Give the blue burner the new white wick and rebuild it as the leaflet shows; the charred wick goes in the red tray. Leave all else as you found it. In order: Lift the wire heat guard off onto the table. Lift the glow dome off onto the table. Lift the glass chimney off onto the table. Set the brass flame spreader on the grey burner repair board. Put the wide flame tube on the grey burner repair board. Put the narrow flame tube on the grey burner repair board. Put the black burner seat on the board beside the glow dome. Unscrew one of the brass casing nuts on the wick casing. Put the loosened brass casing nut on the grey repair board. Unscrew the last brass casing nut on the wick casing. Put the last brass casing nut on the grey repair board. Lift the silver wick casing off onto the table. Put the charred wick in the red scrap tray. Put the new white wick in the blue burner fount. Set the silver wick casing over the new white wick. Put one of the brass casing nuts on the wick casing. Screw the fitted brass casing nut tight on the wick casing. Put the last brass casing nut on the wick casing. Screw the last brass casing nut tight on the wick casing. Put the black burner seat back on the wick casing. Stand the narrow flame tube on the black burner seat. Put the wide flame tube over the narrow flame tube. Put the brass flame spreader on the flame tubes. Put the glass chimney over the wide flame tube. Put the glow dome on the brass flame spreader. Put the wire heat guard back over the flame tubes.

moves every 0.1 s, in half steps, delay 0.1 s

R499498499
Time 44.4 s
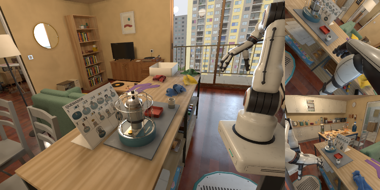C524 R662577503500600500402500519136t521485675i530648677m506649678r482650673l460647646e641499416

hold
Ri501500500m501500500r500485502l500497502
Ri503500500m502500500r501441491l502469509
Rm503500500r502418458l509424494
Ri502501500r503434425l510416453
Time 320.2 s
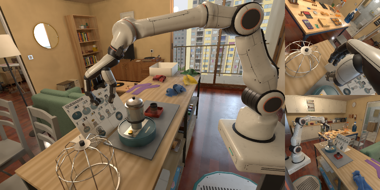C524 R450567385501600500400501505029t522542675i533592677m509592677r486558590l469556581e585502391

R463540431501514501500t500496502i501503501m500503502r500500503l501500503
R461538433500512503500m500502501
R460538431500512503500i500502500l500500501
R464536438499512501500
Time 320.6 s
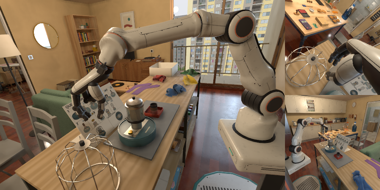C524 R440576370500600500401500516036t521538677i534595678m509595678r486557594l470556585e575509384

R470532443499512501500
R475524456500510503500
R484516470
R492508485501502501500
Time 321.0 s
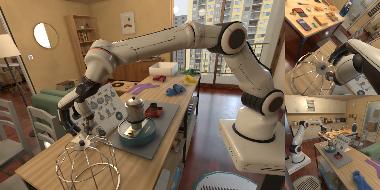C524 R434583358500600500403500524036t522538677i533595678m509595678r486557594l470556585e568515379

hold
R501498501499500501500
hold
Rt500502500m500499500
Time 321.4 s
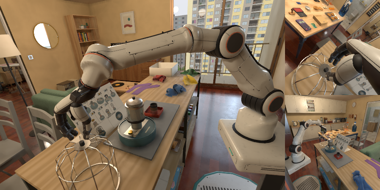C524 R433584357500600500403500524036t522538677i533595678m509595678r486557594l470556585e567516378

R504502501t500506500i500496500m500495500
R503510500m500495500
R501520499t500505500i500496500m500495500
R501526499t500505500i500496500m500495500
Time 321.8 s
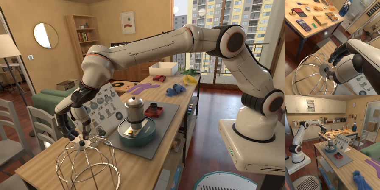C524 R433586357500600500403500524026t522543677i533592678m509591678r486557594l470556585e567516378

R503526500t500505500i500496500m500495500
R504520501t500505500i500495500m500495500
R504510501t499500500i500495500m500495500
Ri500495500m500495500
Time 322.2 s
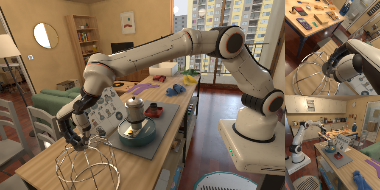C524 R433591356500600500403500524016t522548677i534586678m509584678r486557594l470556585e567516378

R501502501i500495500m500494500
Rt500499500i500495500m500494500
Ri500495500m500499500
Ri500495500
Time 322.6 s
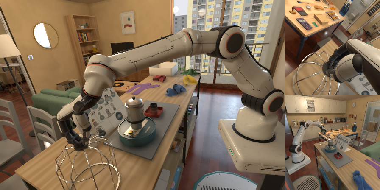C524 R433591356500600500403500524011t521547677i534580678m509579679r486557594l470556585e567516378

Ri500494500m500501499
Rt500505499i499498499m500495498l500500499
Rt501513497i499496498m500492497r500500496l500501497
Rt502520494i498493496m499490496l501501496
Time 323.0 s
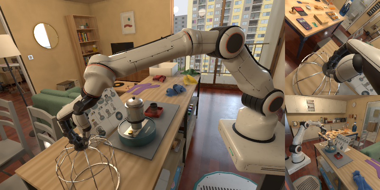C524 R433591356499600500403499524009t521548677i534577678m509579678r486557594l470556584e567516378

Rm499490496r500500496l501501496
Rt502519494i498491497m499489495r500500496l501501497
Rr500500496l501501497
R503498503r500501496l500501497
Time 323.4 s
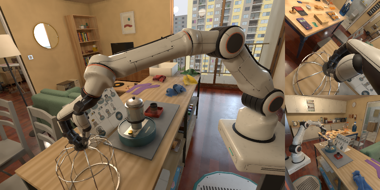C524 R433591356500600500403500524006t522550676i534577678m509577678r486557588l470557579e567516378

R503494503r500501496l500501497
R501488501
R501480501m500490496r499501496l500501497
R506468505
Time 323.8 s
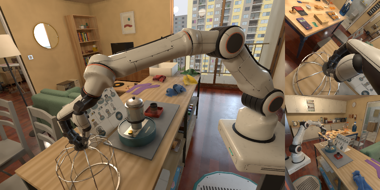C524 R433590356500600500403500524005t522550676i534576678m509577678r486558583l470558575e567516378

R509460511500498500500
R514444523500496500500r500502498l500500498
R522428539500494500500
R529414551499492499500
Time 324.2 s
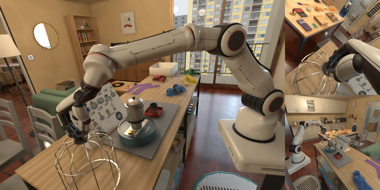C524 R435581360500600500403499522006t522550676i534576678m509577678r486560580l469559572e571512381

R532410554499490499500
R532410554500488500500
R534410555500488500500
R533410556499490499500
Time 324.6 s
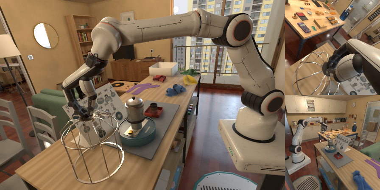C524 R440564369499600500401499516006t522550676i534576678m509577678r486560579l469559572e577507385

R534408558499490499500
R534408558500490497500
R533410556501490499500
R533412556500490500500
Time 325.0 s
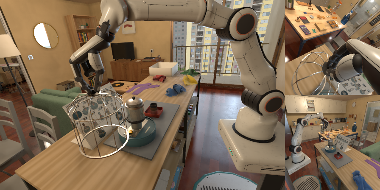C524 R448543383499600500400499507006t522550676i534576678m509577678r486560579l469559572e583503391

R534412558499490499500
R539416562500490497500
R539422567500488497500
R543436574500486497500
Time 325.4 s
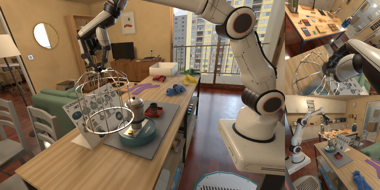C524 R454527393499600500400499500006t522550676i534576678m509577678r486560579l469559572e583503394

R548456581499484499500
R553474588499484499500
R556486593501484499500
R554500592501484499500
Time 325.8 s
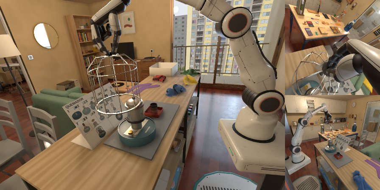C524 R464516410499600500401499488006t522550676i534576678m509577678r486560579l469559572e586502401

R556514591500484497500
R546540577499486499500
R536568559500488497500
R523590534500492497500
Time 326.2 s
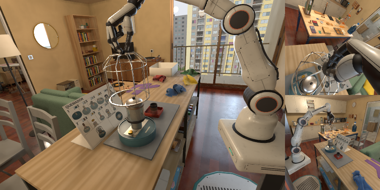C524 R475520429499600500403499476006t522550676i534576678m509577678r486560579l469559572e593499406

R512600516
R507602504
R506604500
R504600498
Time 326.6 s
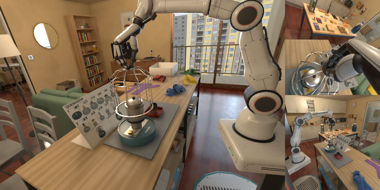C524 R478545434500600499404500472006t522550676i534576678m509577678r486560579l469559572e601496405

R503594500
R501578499
R503554500
R504526498
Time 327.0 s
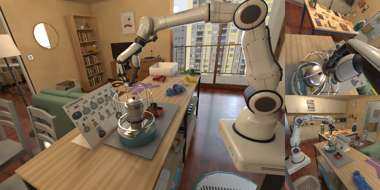C524 R478564434501600499404500473006t522550676i534576678m509577678r486560579l469559572e601496404

R504506498
Rt500519494i497491496m499491496r499501500
hold
hold
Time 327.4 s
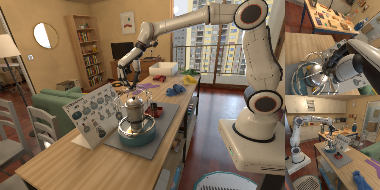C524 R478566434500600499404500473005t522550676i534577678m509577679r485561579l469559572e602496404

R501498501
R501500501
R501504501
R501506501
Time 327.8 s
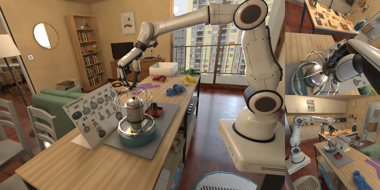C524 R478567434500600500404500473005t522550676i534577678m509577679r485561579l469559572e601496404

R500508503
R500508503
R501508501
R501504501
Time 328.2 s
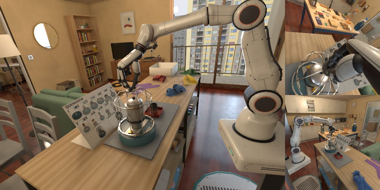C524 R477569435500600499404500473005t522550676i534577678m509577679r485561579l469559572e600497405

R503504500
R503506500
R503510500
R503512500
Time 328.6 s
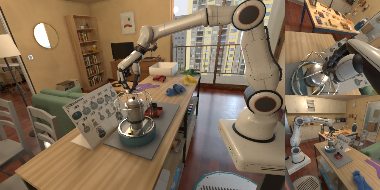C524 R477571435500600500404500473005t522550676i534577678m509577679r485561579l469559572e600497405

R503510500
R503504500
R506500500
R511502497
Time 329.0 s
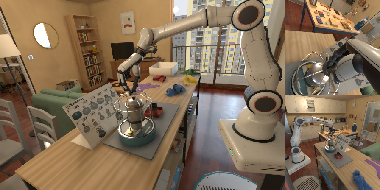C524 R477573435500600499404500473005t522550676i534577678m509577679r485561579l469559572e600497405

R511502497
hold
hold
R503498500t500517495
